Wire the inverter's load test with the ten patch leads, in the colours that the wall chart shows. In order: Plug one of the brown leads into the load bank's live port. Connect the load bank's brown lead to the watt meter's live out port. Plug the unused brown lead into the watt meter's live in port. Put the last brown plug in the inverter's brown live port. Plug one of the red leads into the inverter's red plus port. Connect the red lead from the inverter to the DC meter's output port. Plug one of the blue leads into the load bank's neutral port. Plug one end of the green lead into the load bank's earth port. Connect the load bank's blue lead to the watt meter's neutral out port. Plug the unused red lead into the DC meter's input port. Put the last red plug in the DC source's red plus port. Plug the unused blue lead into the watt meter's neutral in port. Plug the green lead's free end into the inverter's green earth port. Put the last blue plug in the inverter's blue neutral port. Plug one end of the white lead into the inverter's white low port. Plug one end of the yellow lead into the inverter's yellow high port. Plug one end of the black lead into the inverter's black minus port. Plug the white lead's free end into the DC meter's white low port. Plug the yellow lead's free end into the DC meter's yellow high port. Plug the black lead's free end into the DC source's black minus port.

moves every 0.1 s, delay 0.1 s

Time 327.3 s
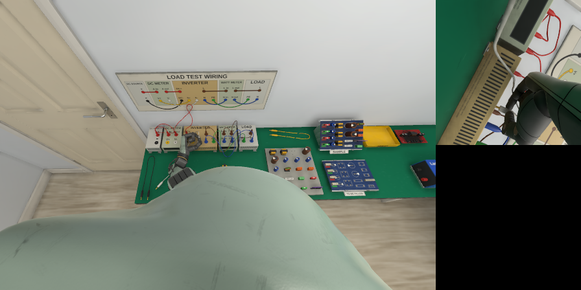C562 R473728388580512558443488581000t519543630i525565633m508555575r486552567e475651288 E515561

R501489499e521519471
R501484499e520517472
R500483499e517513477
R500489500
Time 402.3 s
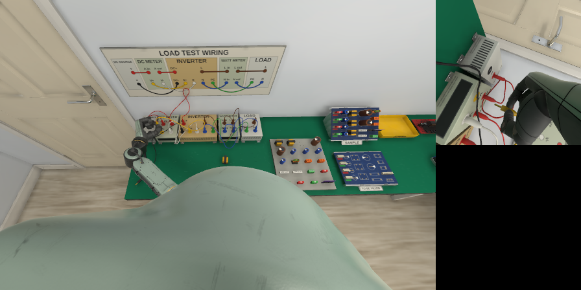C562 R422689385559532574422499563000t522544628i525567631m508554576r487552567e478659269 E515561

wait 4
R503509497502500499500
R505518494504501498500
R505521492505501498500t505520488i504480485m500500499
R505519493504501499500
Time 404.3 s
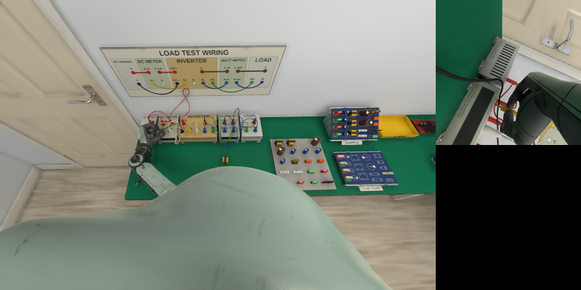C562 R422700387561525575423497564000t523544628i525567631m508554575r487552567e474657272 E515561

R496500507
R496500507
R496500507
R497500506
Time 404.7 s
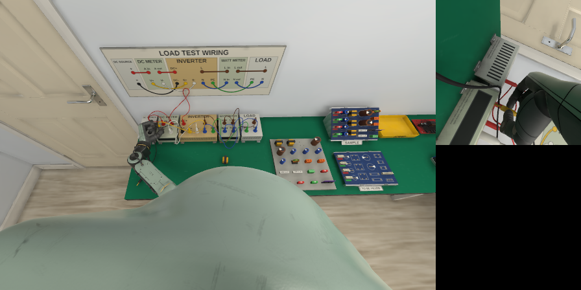C562 R420700390561525575423497564000t523544628i525567631m508554575r487552567e471655275 E515561

R498500504
R500500501
R502497496
R505493491
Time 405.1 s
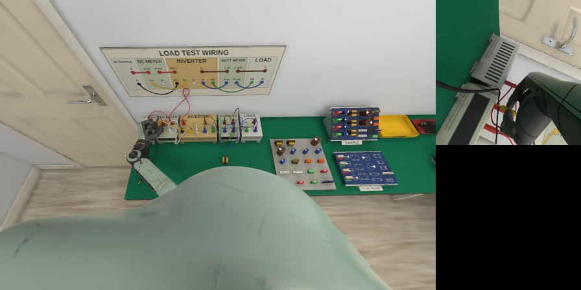C562 R420700390561525575423497564000t523544628i525567631m508554575r487552567e471655275 E515561

R507489488
R508488486
R505492491
hold
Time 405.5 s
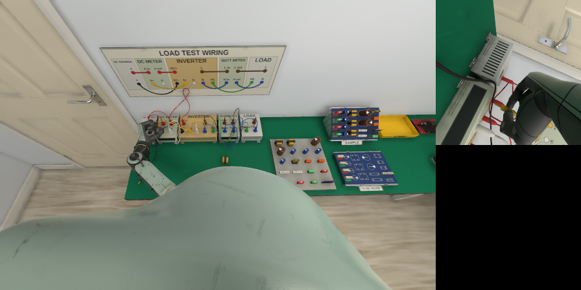C562 R423695386561526575423497564000t523544628i525567631m508554575r487552567e476659270 E515561

hold
hold
hold
R500503499498499498500
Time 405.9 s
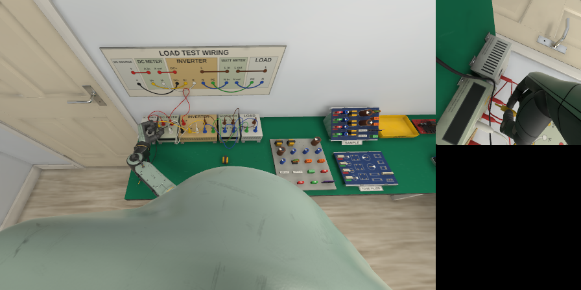C562 R423695385561525575423497564000t523544628i525567631m508554575r487552567e476658270 E515561

R499508499496499497500
R499509500497499498500
R499508500
R500507500
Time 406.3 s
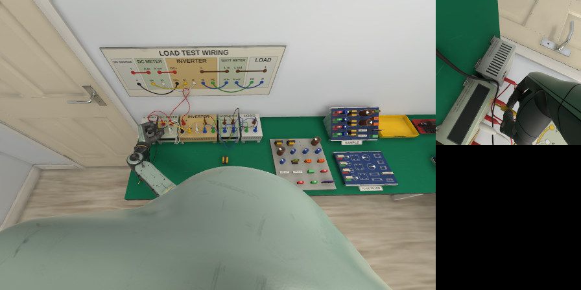C562 R422698385561526575422502563000t523544628i525567631m508554575r487552567e476658270 E515561

R500504500
R501504500
R501503500
R500503500
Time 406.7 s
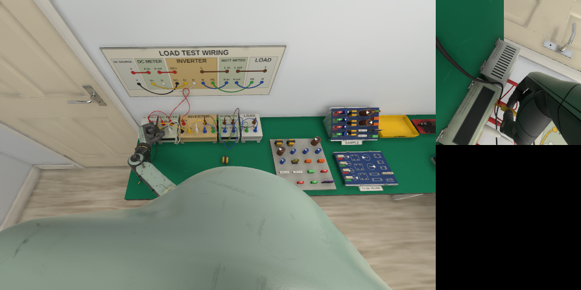C562 R422701385561526575422501563000t523544628i525567631m508554575r487552567e475658271 E515561

R500503500
hold
hold
R501503499t504523487i505477483
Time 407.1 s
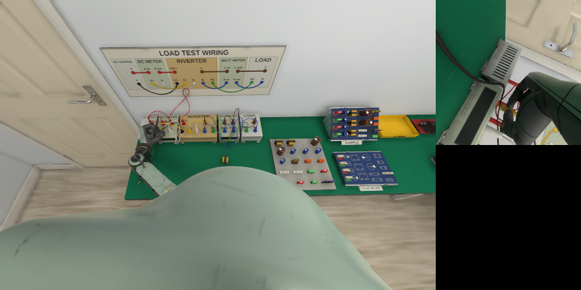C562 R422701386561526575422501563000t523544628i525567631m508554575r487552567e475658271 E515561

R501504499t504524486i505477482
R501505499
R501506499
R502508498
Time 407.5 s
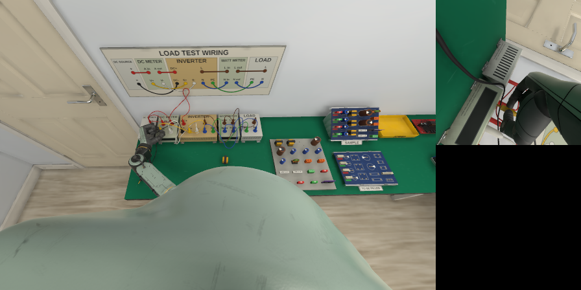C562 R422702386561526575422501563000t523544628i525567631m508554575r487552567e475658271 E515561

R502509498
R502509498
R502511497
R503513497
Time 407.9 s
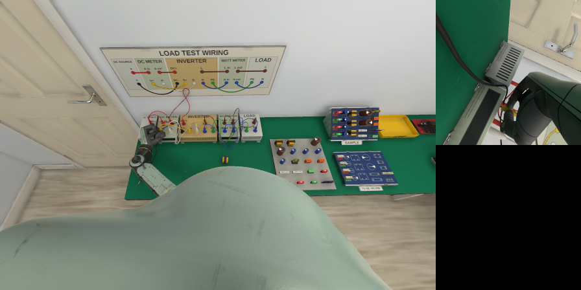C562 R422703386561526575422500563000t521545628i525567631m508554575r487552567e474658272 E515561

R503515497t505524484i505476482
hold
hold
Rt507525484i506474481
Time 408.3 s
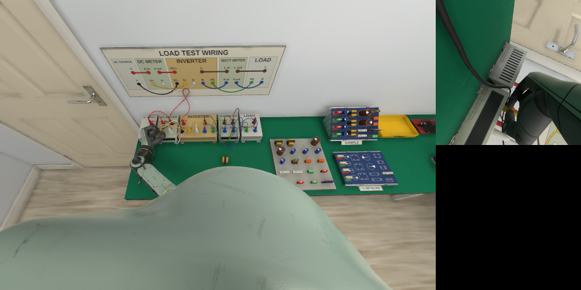C562 R422705385561526575422500563000t520545628i525568631m508554575r487552567e474657272 E515561

hold
R503508498
R501504499500500499500t505518489i504481487m500500503r500499503
R500500500t504505497i502494495m500499507r500498506
R500500501500500500500t503495500i500505499m500499512r500497511
